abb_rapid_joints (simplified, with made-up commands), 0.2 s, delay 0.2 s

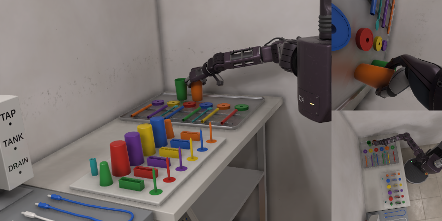R joints 105 114 -111 82 40 -31 -11, 250 -761 81, -13 -78 -61, 98 -17 1, 49, tips 12 7 105, 20 69 105, 6 70 105, -8 34 51, -18 33 46. Torso joints 569. Base. Camera 734 1110 555, -17 -94 -29, -98 20 -9
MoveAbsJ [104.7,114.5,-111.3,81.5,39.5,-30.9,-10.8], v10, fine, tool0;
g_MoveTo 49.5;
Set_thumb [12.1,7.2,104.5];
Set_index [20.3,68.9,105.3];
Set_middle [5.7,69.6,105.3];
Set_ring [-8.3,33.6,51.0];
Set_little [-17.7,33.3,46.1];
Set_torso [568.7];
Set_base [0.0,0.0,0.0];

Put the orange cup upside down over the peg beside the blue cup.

MoveAbsJ [101.7,114.3,-106.2,82.5,44.3,-33.5,-14.0], v150, fine, tool0;
g_MoveTo 35.0;
Set_thumb [13.1,21.4,103.5];
Set_index [19.7,61.4,104.6];
Set_middle [5.6,62.8,104.4];
Set_ring [-8.3,33.5,48.7];
Set_little [-17.7,33.7,44.3];
Set_base [0.0,-0.1,0.0];
